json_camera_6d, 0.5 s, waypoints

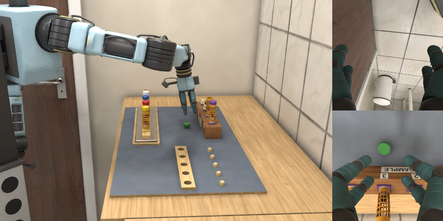R 90 -11 1422, 15 92 35, -8 -34 94, 46, tips 19 -31 131, 19 31 131, -19 31 131, -19 -31 131. L -713 334 1665, -29 86 43, 7 47 -88, 112, tips 19 66 131, 19 -66 131, -19 -66 131, -19 66 131. Base. Camera 1463, 0 -94 -34
{"right": {"position": [0.090, -0.011, 1.422], "rotation": [-0.986, 0.168, -0.020, -0.077, -0.341, 0.937], "gripper": 0.046, "thumb": [0.019, -0.031, 0.131], "index": [0.019, 0.031, 0.131], "middle": [-0.019, 0.031, 0.131], "ring": [-0.019, -0.031, 0.131]}, "left": {"position": [-0.713, 0.334, 1.665], "rotation": [0.953, 0.228, 0.198, 0.072, 0.466, -0.882], "gripper": 0.112, "thumb": [0.019, 0.066, 0.131], "index": [0.019, -0.066, 0.131], "middle": [-0.019, -0.066, 0.131], "ring": [-0.019, 0.066, 0.131]}, "base": [0.000, 0.000, 0.000]}

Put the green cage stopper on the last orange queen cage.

{"right": {"position": [0.102, 0.026, 1.428], "rotation": [-0.985, 0.174, 0.019, -0.042, -0.341, 0.939], "gripper": 0.046, "thumb": [0.019, -0.031, 0.131], "index": [0.019, 0.031, 0.131], "middle": [-0.019, 0.031, 0.131], "ring": [-0.019, -0.031, 0.131]}, "left": {"position": [-0.713, 0.334, 1.665], "rotation": [0.954, 0.227, 0.198, 0.072, 0.465, -0.882], "gripper": 0.112, "thumb": [0.019, 0.066, 0.131], "index": [0.019, -0.066, 0.131], "middle": [-0.019, -0.066, 0.131], "ring": [-0.019, 0.066, 0.131]}, "base": [0.000, 0.000, 0.000]}
